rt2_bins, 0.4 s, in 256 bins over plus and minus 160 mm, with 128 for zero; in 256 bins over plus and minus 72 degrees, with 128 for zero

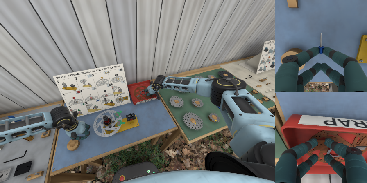R 613 -222 795, 41 8 -91, -20 98 0, 11, tips 19 -13 131, 19 14 131, -19 14 131, -19 -14 131. L 372 250 814, 0 0 -100, 11 -99 0, 5, tips 19 10 132, 19 -11 131, -19 -5 130, -19 5 130. Base. Camera 130 -16 1403, 64 -14 -76, -21 -98 0

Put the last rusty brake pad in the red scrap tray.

0 128 128 128 128 128 128 217 128 123 127 128 133 127 128 131 128 128 126 128 128 128 128 128 128 128 255 128 127 128 127 128 129 128 128 128 128 128 128 128 128 128
